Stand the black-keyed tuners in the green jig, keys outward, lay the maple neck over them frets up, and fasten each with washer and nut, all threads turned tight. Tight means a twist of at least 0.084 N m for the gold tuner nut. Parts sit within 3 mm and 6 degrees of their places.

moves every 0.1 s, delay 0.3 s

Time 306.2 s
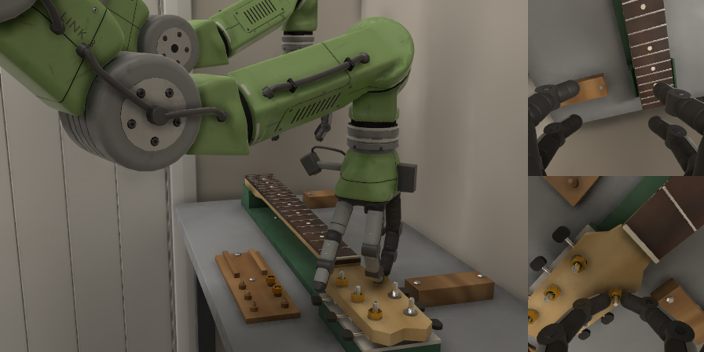C514 R531575431500600500547500588126t518396628i518603628m482512644r482487644e470519384 L514552541500600500400500503066t519541646i518459646m482459646r482541646e458511491

Rm500503502
Rm500500501r500501501
Rm500499501r500502501
Rm500500501
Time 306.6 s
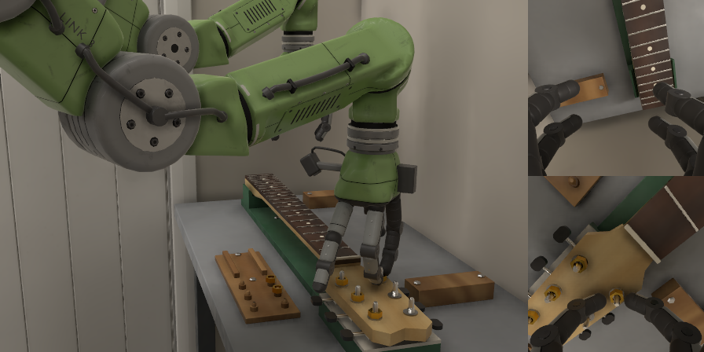C514 R531575431500600500547500588126t518397628i518603628m482516643r482482644e470519384 L514552541500600500400500503066t519541646i518459646m482459646r482541646e458511491

Rm500500501r500500501
Rm500500501r500499501
Rm500500501r500499501
Rm500499501
hold
R499497499m500500501
R499493499m500501501
R496487500
R489482503m500501500
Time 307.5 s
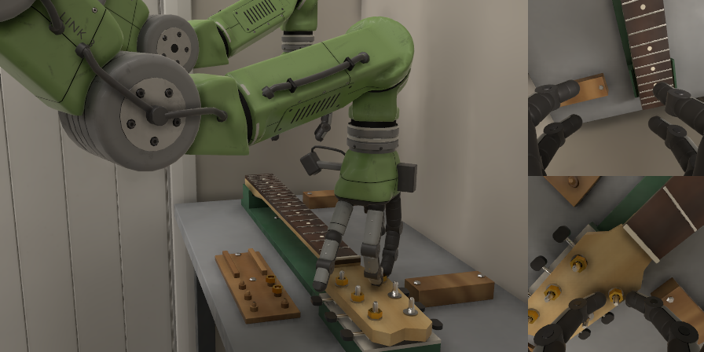C514 R531575431500600500547500588126t518396628i518603628m482517646r482482646e470519384 L514552541500600500400500503066t519541646i518459646m482459646r482541646e458511491

R472483510500499500500
R455487517500498500500
R446495520500497500500
R446503520500497501500
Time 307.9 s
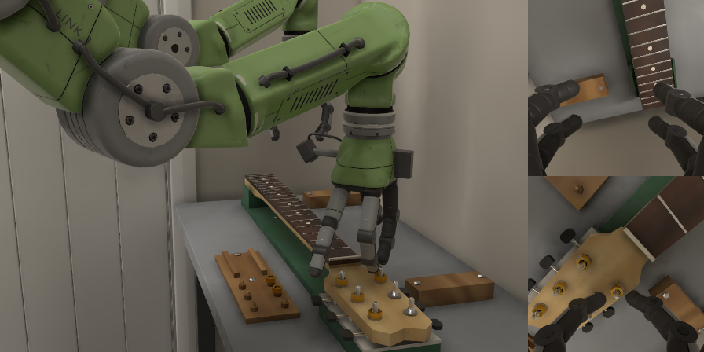C514 R529570431500600500547500588126t518396628i518603628m482518647r482482646e469518383 L514552541500600500400500503066t519541646i518459646m482459646r482541646e458511491

R457517515500498501500
R472528509
R486527504
R496519501
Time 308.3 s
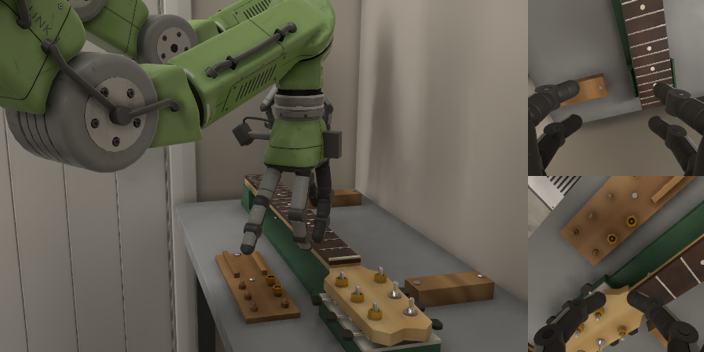C514 R507567440501600500544500590126t518396628i518603628m482518647r482482646e460519380 L514552541500600500400500503066t519541646i518459646m482459646r482541646e458511491

R499509499
hold
hold
R499505499
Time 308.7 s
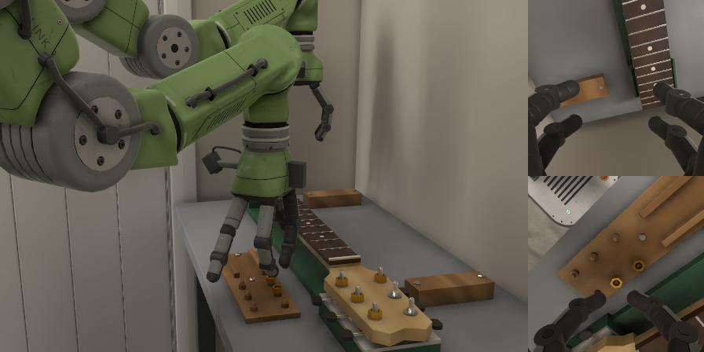C514 R500578443500600499543500590126t518396628i518603628m482518647r482482646e458523379 L514552541500600500400500503066t519541646i518459646m482459646r482541646e459511491

R499511499
R499512499
R500511499501499500500
R500508499
